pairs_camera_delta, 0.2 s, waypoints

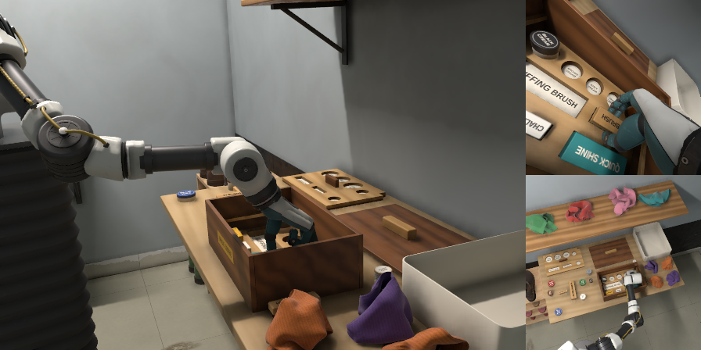R 50 164 1007, -4 98 21, 95 -3 31, 34, tips 16 22 124, 25 71 126, 6 71 126, -10 43 56, -22 42 51. Base. Camera 476, -6 -96 -27

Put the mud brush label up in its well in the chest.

position x=+0 y=+0 z=+0 grip=+7 thumb thumb_x=+0 thumb_y=-2 thumb_z=+0 index index_x=-1 index_y=+3 index_z=+0 middle middle_x=+0 middle_y=+4 middle_z=+0 ring ring_x=+0 ring_y=-3 ring_z=+5 little little_x=+1 little_y=-3 little_z=+4 | base forward=+0 left=+0 turn_left=+0.0
